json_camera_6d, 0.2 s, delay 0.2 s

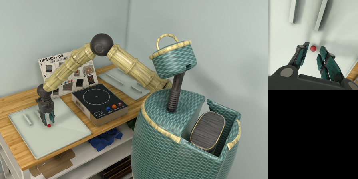R -548 195 1697, -10 82 57, 76 -31 57, 37. Base. Camera 1233, 10 -82 -57
{"arm": {"position": [-0.548, 0.195, 1.697], "rotation": [-0.637, -0.490, 0.595, 0.765, -0.307, 0.567], "gripper": 0.037}, "base": [0.000, 0.000, 0.000]}

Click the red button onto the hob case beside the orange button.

{"arm": {"position": [-0.549, 0.216, 1.712], "rotation": [-0.637, -0.490, 0.595, 0.765, -0.306, 0.567], "gripper": 0.037}, "base": [0.000, 0.000, 0.000]}
